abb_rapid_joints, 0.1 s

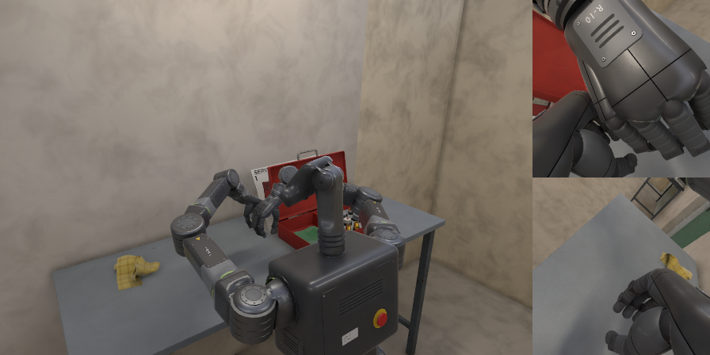R joints 97 43 -70 98 113 -79 -33, 465 -105 151, 0 0 -100, -1 100 0, 24, tips 15 27 124, 21 66 125, 4 67 125, -13 66 122, -27 68 109. L joints 105 4 -82 57 114 -71 -38, 554 -105 150, 0 0 -100, 0 100 0, 25, tips 15 -27 124, 21 -66 125, 4 -67 125, -12 -67 122, -27 -69 109. Torso joints 206. Base. Camera -499 550 782, 78 -53 -34, -56 -83 -1
T_ROB_R: MoveAbsJ [97.1,42.6,-69.9,97.9,112.8,-78.7,-33.1], vmax, fine, tool0;
T_ROB_R: g_MoveTo 24.1;
T_ROB_R: Set_thumb [15.1,27.3,124.2];
T_ROB_R: Set_index [20.7,65.9,125.0];
T_ROB_R: Set_middle [3.8,66.7,124.8];
T_ROB_R: Set_ring [-12.8,66.5,121.8];
T_ROB_R: Set_little [-27.5,68.5,109.2];
T_ROB_L: MoveAbsJ [105.4,4.1,-82.2,56.6,114.3,-71.4,-38.2], vmax, fine, tool0;
T_ROB_L: g_MoveTo 24.5;
T_ROB_L: Set_thumb [15.2,-27.0,124.2];
T_ROB_L: Set_index [21.1,-66.5,125.1];
T_ROB_L: Set_middle [3.9,-66.7,125.2];
T_ROB_L: Set_ring [-12.3,-66.8,121.8];
T_ROB_L: Set_little [-27.4,-68.6,109.2];
Set_torso [205.6];
Set_base [0.0,0.0,0.0];

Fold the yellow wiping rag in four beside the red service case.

T_ROB_R: MoveAbsJ [97.1,42.7,-69.9,97.8,112.9,-78.7,-33.2], vmax, fine, tool0;
T_ROB_R: g_MoveTo 24.2;
T_ROB_R: Set_thumb [15.1,27.4,124.0];
T_ROB_R: Set_index [20.8,65.6,125.3];
T_ROB_R: Set_middle [3.6,67.5,125.4];
T_ROB_R: Set_ring [-12.7,66.2,121.7];
T_ROB_R: Set_little [-27.7,68.2,109.2];
T_ROB_L: MoveAbsJ [105.4,3.9,-82.2,56.4,114.3,-71.4,-38.2], vmax, fine, tool0;
T_ROB_L: g_MoveTo 24.4;
T_ROB_L: Set_thumb [14.8,-26.8,124.2];
T_ROB_L: Set_index [21.2,-66.9,125.2];
T_ROB_L: Set_middle [4.5,-67.2,124.9];
T_ROB_L: Set_little [-27.2,-68.7,109.2];
Set_base [0.1,61.4,0.0];
